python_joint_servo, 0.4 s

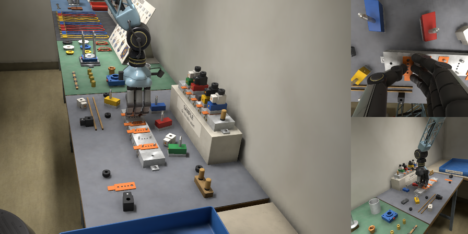R joints 14 42 -12 108 14 32 78, 641 -252 68, -1 0 -100, -39 -92 0, 7, tips 0 -17 176, 30 13 178, 0 13 179, -30 13 179. Torso joints 530. Camera -73 -1199 681, 62 63 -47, 74 -66 9
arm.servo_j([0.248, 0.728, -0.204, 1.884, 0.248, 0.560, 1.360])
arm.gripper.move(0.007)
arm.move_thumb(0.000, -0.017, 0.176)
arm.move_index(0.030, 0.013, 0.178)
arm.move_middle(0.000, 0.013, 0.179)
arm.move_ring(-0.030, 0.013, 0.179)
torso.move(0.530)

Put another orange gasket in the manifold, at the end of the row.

arm.servo_j([0.252, 0.744, -0.199, 1.882, 0.254, 0.545, 1.355])
arm.gripper.move(0.000)
arm.move_thumb(0.000, -0.009, 0.172)
arm.move_index(0.030, 0.009, 0.176)
arm.move_middle(0.000, 0.008, 0.177)
arm.move_ring(-0.030, 0.008, 0.177)
